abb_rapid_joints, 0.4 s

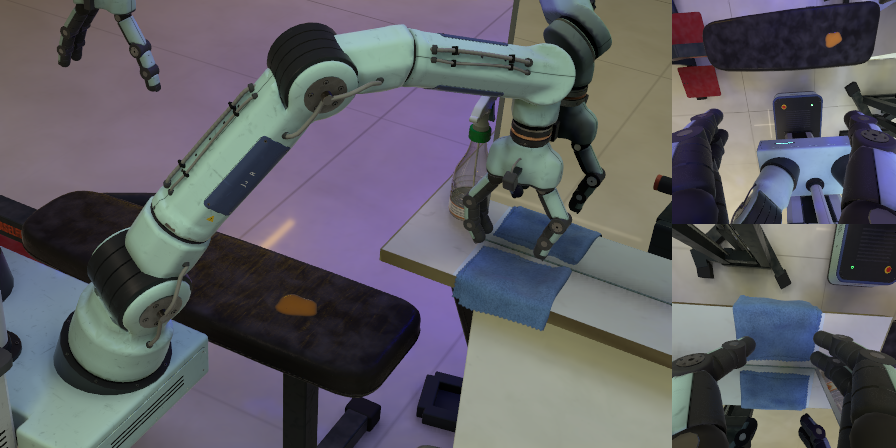R joints 23 17 -17 77 -38 90 -153, 471 -628 1074, -1 1 -100, 0 100 1, 75, tips 0 -49 177, 15 48 178, -15 48 178. L joints -42 6 -11 104 -45 96 96, 426 121 1170, 0 0 -100, 0 -100 0, 152, tips 0 92 177, 15 -91 178, -15 -91 178. Torso joints 477. Camera -928 -1063 2059, 73 39 -56, 50 -87 5
T_ROB_R: MoveAbsJ [22.7,16.7,-16.5,77.3,-37.8,89.6,-152.5], vmax, fine, tool0;
T_ROB_R: g_MoveTo 74.7;
T_ROB_R: Set_thumb [0.0,-49.3,176.5];
T_ROB_R: Set_index [15.2,47.9,177.8];
T_ROB_R: Set_middle [-15.2,47.9,177.8];
T_ROB_L: MoveAbsJ [-41.5,6.3,-11.2,104.3,-45.2,95.9,95.6], vmax, fine, tool0;
T_ROB_L: g_MoveTo 152.3;
T_ROB_L: Set_thumb [0.0,92.0,176.6];
T_ROB_L: Set_index [15.2,-90.6,178.0];
T_ROB_L: Set_middle [-15.2,-90.6,178.0];
Set_torso [476.6];

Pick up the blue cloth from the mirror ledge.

T_ROB_R: MoveAbsJ [24.5,18.8,-16.3,79.7,-34.6,82.5,-150.3], vmax, fine, tool0;
T_ROB_R: g_MoveTo 75.6;
T_ROB_R: Set_thumb [0.0,-49.7,176.5];
T_ROB_R: Set_index [15.2,48.9,177.6];
T_ROB_R: Set_middle [-15.2,48.9,177.6];
T_ROB_L: MoveAbsJ [-41.3,5.1,-11.3,105.2,-45.8,96.5,95.0], vmax, fine, tool0;
